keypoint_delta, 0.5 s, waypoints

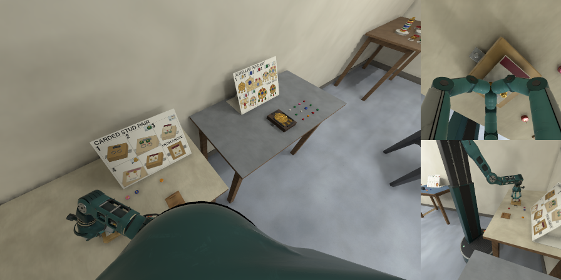R -462 802 100, -1 100 -1, 70 1 71, 5, tips 0 -11 136, 9 5 136, -9 5 136. Base. Camera 852, 0 81 59, 100 0 0

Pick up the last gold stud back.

R500507500503500503497500496t500502498i496498497m503497497 B500500500
